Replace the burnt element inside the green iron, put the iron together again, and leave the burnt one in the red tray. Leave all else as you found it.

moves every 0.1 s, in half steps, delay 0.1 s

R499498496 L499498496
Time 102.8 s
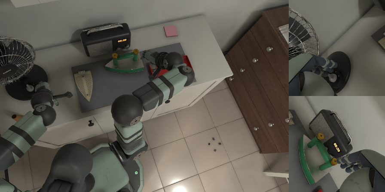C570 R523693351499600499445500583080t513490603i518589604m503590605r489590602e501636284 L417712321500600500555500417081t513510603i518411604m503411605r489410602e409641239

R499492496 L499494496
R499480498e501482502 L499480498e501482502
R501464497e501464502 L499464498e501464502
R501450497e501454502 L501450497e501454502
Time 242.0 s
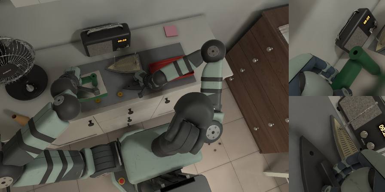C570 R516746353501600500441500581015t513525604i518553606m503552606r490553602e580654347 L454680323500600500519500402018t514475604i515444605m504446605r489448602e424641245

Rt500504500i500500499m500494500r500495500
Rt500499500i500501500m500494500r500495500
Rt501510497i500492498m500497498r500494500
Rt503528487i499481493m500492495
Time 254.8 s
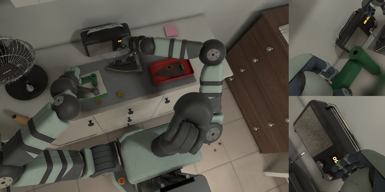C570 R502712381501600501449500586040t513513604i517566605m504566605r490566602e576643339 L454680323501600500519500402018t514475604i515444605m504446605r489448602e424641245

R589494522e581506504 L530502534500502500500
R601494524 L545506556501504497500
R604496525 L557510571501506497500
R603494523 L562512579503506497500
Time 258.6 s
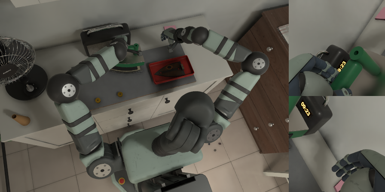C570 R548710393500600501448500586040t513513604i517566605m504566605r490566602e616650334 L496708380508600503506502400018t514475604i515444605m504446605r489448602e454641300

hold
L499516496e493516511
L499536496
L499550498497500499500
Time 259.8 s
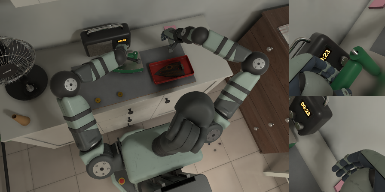C570 R548710393500600501448500586040t513513604i517566605m504566605r490566602e616650334 L496726380508600502506502400018t514475604i515444605m504445605r489448602e452649307

L497500499
Lt503475490i501517495m500506498r500502499
Lt501491498i500506499m500502500r500501500
Lt500501500i500499500m500499500r500499500
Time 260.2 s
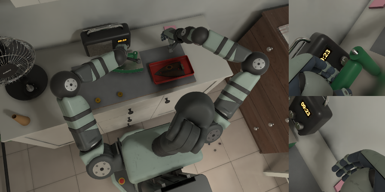C570 R548710393500600501448500586040t513513604i517566605m504566605r490566602e616650334 L496726380508600502506501400019t514475604i515443606m503445605r489448601e452649307

hold
Lt499500500m500499500r500499500
Lt499500500i500499500m500499500r500498500
L499498498t499502500i500497500m500497500r500496500
L499484498t499507500i500493500m500493500r500492500
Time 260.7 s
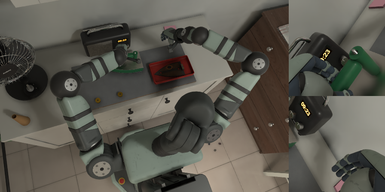C570 R548710393500600501448500586040t513513604i517566605m504566605r490566602e616650334 L496726380508600502506501400024t514478605i515441606m503443605r489445602e452649307

L499468496t499512499i502491499m500490500r500490500
L499446496t499510500i502492500m500490500r500489500
L495436491i502496500m500495500
L483444472t500502500
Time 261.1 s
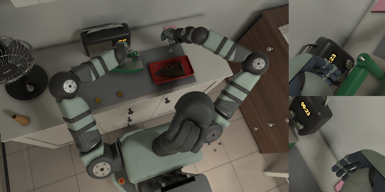C570 R548710393500600501448500586040t513513604i517566605m504566605r490566602e616650334 L495717380509600502506502400044t512489604i517432606m503432605r489433602e452645303

L470462449
L460478438i501501500
L460490438e450496457
L468496450
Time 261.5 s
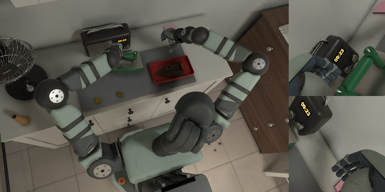C570 R548710393500600501448500586040t513513604i517566605m504566605r490566602e616650334 L488711369509600502506502400044t513489604i518432606m503432605r489432602e443641293

R499498498 L478496465
L491496482
R501498497
hold
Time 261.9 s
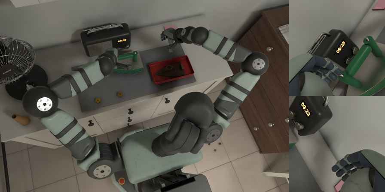C570 R548710393500600501448500586040t513513604i517566605m504566605r490566602e616650334 L485711364509600502506501400044t513489604i518433606m503432605r489432602e440641290

L499500498
hold
hold
hold
L501500497
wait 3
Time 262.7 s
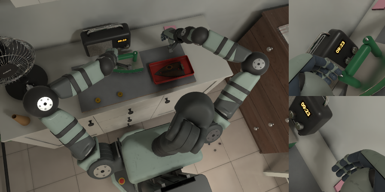C570 R548710393500600501448500586040t513513604i517566605m504566605r490566602e616650334 L486711364509600502506501400044t513489604i518433606m503432605r489432602e440641290

Li500499500
Lt500505501i500493501m500497501r500505499
Lt500513501i501487501m501489501r501521491
Lt500518500i502482499m502483501r502531474
Lt500516498i502486498m502482499r502528462
Li501491498r502514465
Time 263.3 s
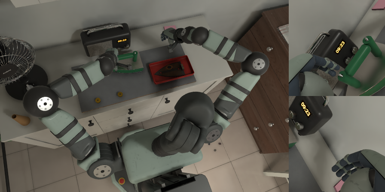C570 R548710393500600501448500586040t513513604i517566605m504566605r490566602e616650334 L486711364509600502506501400078t513506605i519414605m505416606r491463577e440641290

hold
Lr500500492
Lr500500497
hold
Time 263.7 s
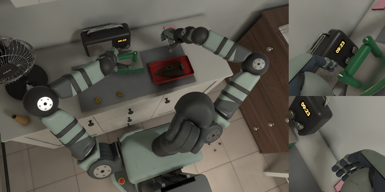C570 R548710393500600501448500586040t513513604i517566605m504566605r490566602e616650334 L486711364509600502506501400081t513510603i520412605m505411605r492467556e440641290

hold
Rt500496501i501505501m500502501r500498499
Rt500489501i501513501m500509501r500485493
Rt500482500i502518500m501517501r501472478
Rt500481498i502517498m501520499r502472463
Ri501511498m501516499r502483464
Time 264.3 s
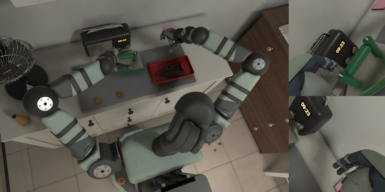C570 R548710393500600501448500586067t513499605i519581606m504578607r491544588e616650334 L486711364509600502506501400081t513510603i520412605m505411605r492467556e440641290

Rr501494478
hold
Rr500500495
Rt500499500
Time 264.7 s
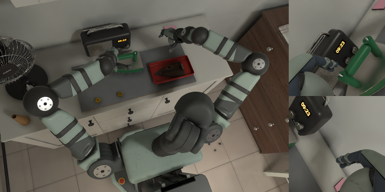C570 R548710393500600501448500586080t513490603i520589604m505590605r492533559e616650334 L486711364509600502506501400081t513510603i520412605m505411605r492467556e440641290

R496498495t500506502i500499501m501498500 L499500496500502500500t500494501i500502500m500502500
R485500482500494500500t500510501i500495501m500495500 L493500488501504502500t500490501i500505501m500505500
R470502466500484500500t500513501i500492501m500491500 L487502477501508502500t500488501i500508500m500509500
R450504446500474500500t500511500i500490501m500490500 L478502464499514503500t500488500i500508499m500510500
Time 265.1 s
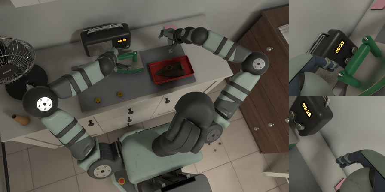C570 R546710391500600501446500584076t513497605i519585605m505587605r492533556e616650333 L485711363508600502504501400075t513503604i519417606m505414605r492467556e438641288

R433506431500466500500t500509500i500490500m500489500 L472504453500518504500t500489500i500506499m500511500
R424508422500460500500t500510500i500490500m500489500 L464506445500522506500t500489500i501506499m500511500
R423508420500458500500t500506500i500490500m500489500 L461508438500526506500i501508500m500511500
R423508420500458500500t500505500i500490500m500489500 L461512436500528506500t500494500i500510500m500510500
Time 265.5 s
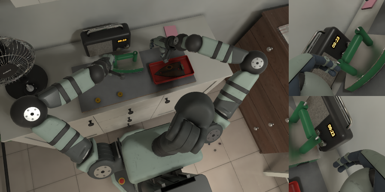C570 R532712377500600501426500567051t513509605i519573606m505573605r492533556e612648335 L479713353505600501490501401050t513490604i520426605m505428605r492467556e428643278

R423508420500458500500t500504500i500496500m500495500e460496517 L461518438500526506500i500505500m500505500
R425514419497460499500i500496500m500496500e455498521 L465528441500520504500i500505500m500504500
R426522423497458499500t500505499i500497499m500497499 L469538446500514504500t501490499i500505500m500505499r500499499
R429538426500450500500t501519496i500489498m500489497r500500498 L472548453t500501500i500501500m500501500r500499500
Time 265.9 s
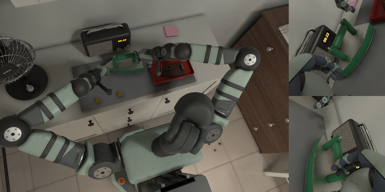C570 R516714360501600500409501542039t513514605i519565606m505565605r492533556e602647338 L471718340501600500473500404038t513485604i520434605m505435605r492467556e418651266

R435552430500446500500t500501500i500499500m500499500r500501500 L476556460t500502500i500501500
R439564435498444501500t500496501m500502501 L480562463
R443568440498442501500r500500501 L481562467e471554481
R446570443498444501500 L482554470
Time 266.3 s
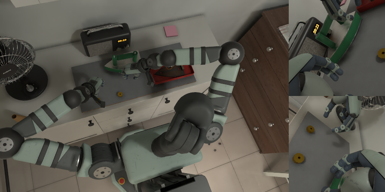C570 R502726346501600500400501503032t513518605i519563605m505562605r492534555e589652345 L465730332500600500471500404037t513485604i520436605m505436605r492466556e412661261

R452566447501450502500m500501500 L486544473
R465550458501462502500 L490532480
R477532472500474500500 L495522487
R489516487500486500500 L500510494
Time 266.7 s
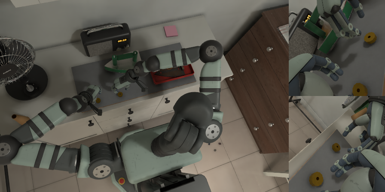C570 R492738336501600501404501470036t513515605i519563605m505564605r492534556e576658349 L462739327500600500471500404037t513486604i520436605m505436605r492466556e409668258

hold
R504498499
hold
hold
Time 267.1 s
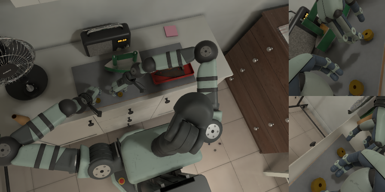C570 R491740335501600501406501467036t513515605i519563605m505564605r492534556e576659349 L462740327500600500471500404037t513486604i520436605m505436605r492466556e409668258

hold
R503500501
R505500502 L504498500
hold
R504498499
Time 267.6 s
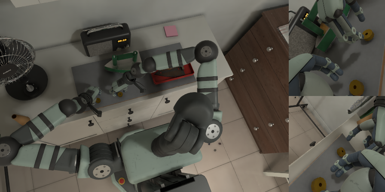C570 R491740336501600501406501467036t513515605i519563605m505564605r492534556e576659349 L462740327500600500471500404037t513486604i520436605m505436605r492466556e409668258

hold
hold
R502512499t500501500i500499500m500499500 L504512499t500497500i500502500m500501500
R500526500e493524511 L504526499t501488498i499506499m500506499r500500498
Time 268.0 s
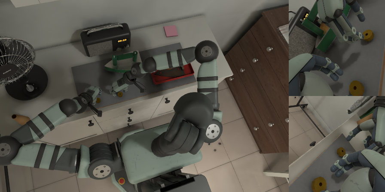C570 R491741336501600501406501467036t513515605i519563605m505564605r492534556e576659349 L462741327500600500471500404037t513485604i520436605m505436605r492466556e409668258

R500530500 L504532499t500497500i500502500m500502500r500501500
R501526497 L504530499t500502500i500499500
R503524497 L503526497
R503520497 L503520497m500499500
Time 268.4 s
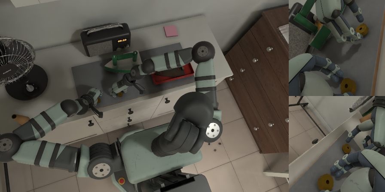C570 R491747336501600501406501467034t513516605i519562605m505563605r492534556e574664351 L463748327500600500471500404032t513483604i520438605m505438605r492467555e408671261

R501512497 L501512497m500499500
R502504499 L502504499
hold
hold
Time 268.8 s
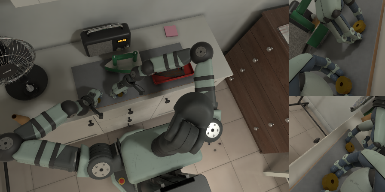C570 R491749336501600501406501467034t513516605i519562605m505563605r492534556e574665351 L463749327500600500471500404034t513484604i520437605m505437605r492467555e408672261

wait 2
Rt500504500i500496500m500497500 Lt500497500i500503500m500503500
Rt500506500i500495500m500495500 Lt500494500i500505500m500505500
Rt500506500i500495500m500495500 Lt500491500
Rt500506500i500494500m500495500 Lt500496500i500505500m500505500
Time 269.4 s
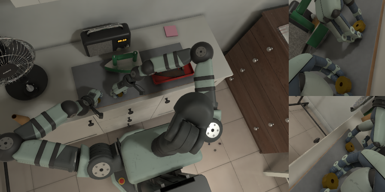C570 R491749336501600501406501467025t513520605i519558605m505559605r492534556e574665351 L463749327500600500471500404025t513479604i520441605m505441605r492467555e408672261

Rt500505500m500495500 Lt500497500i500505500m500505500
Rt500503499i500499500m500499500 Lt500499500i500501500m500501500
Rt500507498i500497499m500499499r500500499 Lt501493498i499502499m500501499r500499499
Rt501511496i500495498m500497498r500500497 Lt501487496i499504498m500503498r500500497
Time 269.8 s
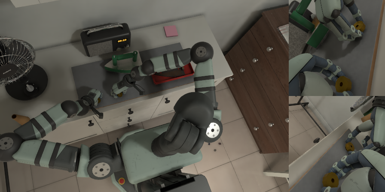C570 R491748336501600501406501467022t513522605i520557606m505556605r492534555e574665351 L463749327500600500471500404022t513478604i520443605m505444605r492466555e408672261

R502490499t501510497 L502488499t501486496i499506498m500505498
R501470497t501510497i499493498m500495498 L502468499i499508498m500506498r500500498
R501444497m500495499r500500498 L504442499t501489497r500500498
R503422497t501510498r500500498 L503418497r500500498
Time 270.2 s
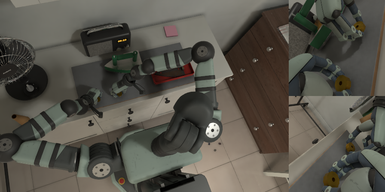C570 R491743336501600501406501467020t513523604i520556605m505556605r492534552e575661350 L463743327500600500471500404020t513476604i520443605m506444605r492466552e409669259

R503406497m500496499r500500498 L501402497r500500498
R502402499 L502398499
R502402506r500500498e524462478 L505400507t501488497r500500498e515460490
R507406519 L512406521498496501500
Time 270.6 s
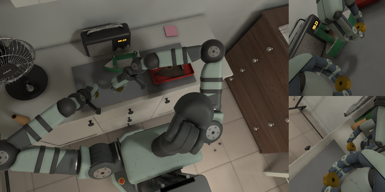C570 R491723336501600501406501467020t513523604i520556605m505556605r492534550e580650345 L463722327500600500471500404020t513476604i520443605m506444605r492466550e411660254

R517422540498490501500 L522424547498486501500
R530444568498472501500t502510498r500501498 L533448575500472500500r500499498
R538468588500460500500 L540474594500464500500
R539486597500460500500 L543490601500462500500
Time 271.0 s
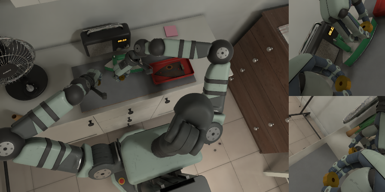C570 R496710349500600501413500451020t513523605i520556605m505555605r492534548e583647343 L468711342500600499489499401020t513476604i520443605m506444605r492466548e423645267

R539496597500462500500t501513496i499492498m500495498r500501499 L544498601500462500500
R540498594500462500500t501514496 L544498599502462499500r500499499
R539498592500462500500t501515496i498491498m500494498r500501499 L540498596502464499500e590492596
R538498588500464500500 L539498592502466499500e589506588
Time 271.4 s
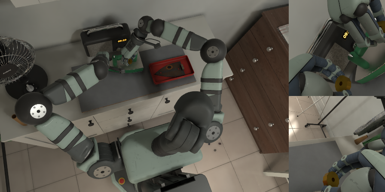C570 R504710370500600500430500429020t513524605i520556605m505555605r492536547e575649344 L477710363500600499516499401020t513476604i520443605m506444605r492465547e442638289

R530498574502470499500 L534500579500472500500
R522496554501478497500t502514496 L524500557501480502500
R513494529501486497500t501512497i499492498m500495499 L514498531503488501500
R505496509t501510497i499493498m500497499 L506496511502494499500
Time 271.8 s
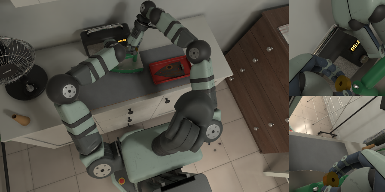C570 R510710383501600500443500418020t513523605i519556606m505555605r492536547e564655345 L483711377500600499532499405020t513476604i520443605m506444605r492464547e456640300

hold
L499498496
R500500496
hold
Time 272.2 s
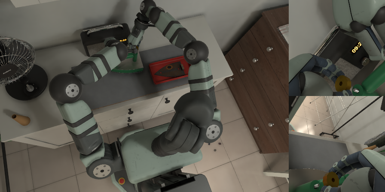C570 R510710383501600501443501418020t513523604i519556605m505555605r492536547e564655345 L483710377500600500533499405020t513476604i520443605m506444605r492464547e456640300

hold
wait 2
R500500496 L499498496
hold
hold
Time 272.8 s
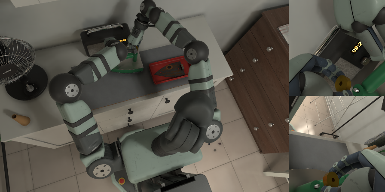C570 R510710383501600500443501418020t513523604i519556605m505555605r492536547e564655345 L482710377500600500533499405020t513476604i520443605m506444605r492464547e456640300

hold
R502508499 L502508495
R502518499 L502518493
R502522499 L500520494
R502520499 L500518494
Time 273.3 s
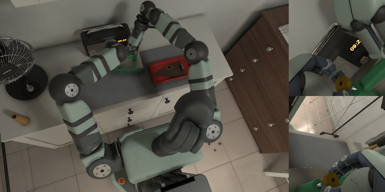C570 R510713383501600500443501418020t513523604i519556605m505555605r492536547e564656346 L482713377500600500533499405020t513476604i520443605m506444605r492464547e455641301

R502516499 L500514496
R501512497 L501512497
R501510497 L501510497
R501508497 L501508497
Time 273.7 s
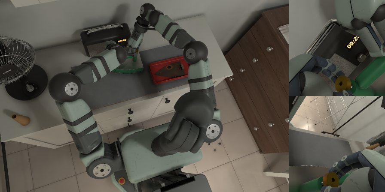C570 R510716384501600501443501418020t513523604i519556605m505555605r492536547e565658347 L483716376500600500533500405020t513476604i520443605m506444605r492464547e455642301

R501504497 L499504498
hold
hold
hold
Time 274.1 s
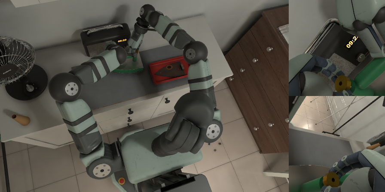C570 R510717384501600501443501418020t513523604i519556606m505555605r492536547e565658347 L482717376500600500533500405020t513476604i520443605m506444605r492464547e455642302

L499504498
L497506499
L497506497
L500504494
L502504495
L503506497
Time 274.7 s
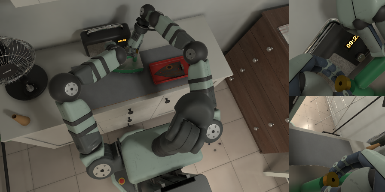C570 R510717384501600500443501418020t513523604i519556606m505556605r492536547e564658347 L482717376500600500533500405020t513476604i520443605m506445604r492464547e455642301

L502504499
L501504502
L498506501
Li500506499m499504499r500499500
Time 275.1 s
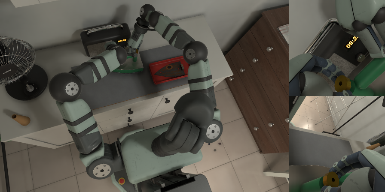C570 R510717383501600501443501418020t513523604i519556606m505556605r492536547e564658347 L483717376500600500533500405020t513477604i520444605m506445604r492464547e455642302

L497506497
L499506496
hold
hold
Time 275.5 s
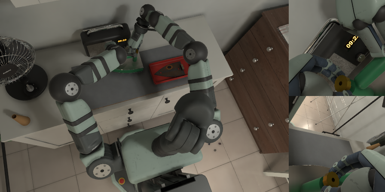C570 R510717384501600501443501418020t513523604i519556606m505556605r492536547e564658347 L482717376501600500533500405020t513477604i520443605m505445604r492464547e455642302

L499506496
L498506494
L500506494
L502506495
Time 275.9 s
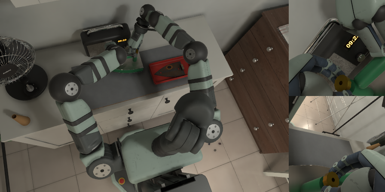C570 R510717384501600501443501418020t513523604i519556606m505556605r492536547e564658347 L482717376501600500533500405020t513476604i521443605m505445604r492464547e455642302

L503506497
L504506499
L503504501
L499500503t502488496i498510497m500504499
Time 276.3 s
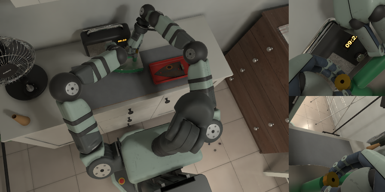C570 R510717384501600500443501418020t513523604i519556606m505556605r492536547e565658347 L483718376500600500533500405019t512475604i521442606m504446604r492464547e455642302

L496498501
L494498502
L496498500
L494498496
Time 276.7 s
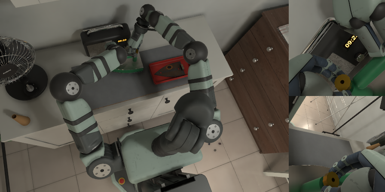C570 R510717384501600501443501418020t513523604i519556606m505556605r492536547e565658347 L482718377501600499532499405019t512476604i520443605m504447604r492464547e455642302

L497498493
hold
Rt500509498 L500498496
L501500497
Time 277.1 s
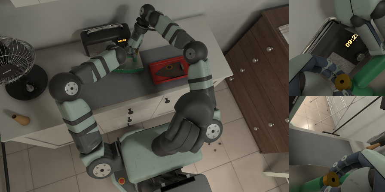C570 R510717384501600500443501418020t513523604i520556606m505556605r492536547e565658347 L482718376501600500532499405018t513475604i521443605m504446605r492464547e455642302

hold
hold
L501498497
hold
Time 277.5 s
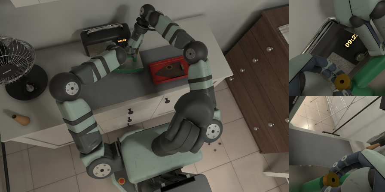C570 R510717384501600500443501418020t513523604i519556605m505556605r492536547e565658347 L482718376500600500533500405018t513475604i521443605m504446605r492464547e455642302

hold
L497498497
L496498495
hold
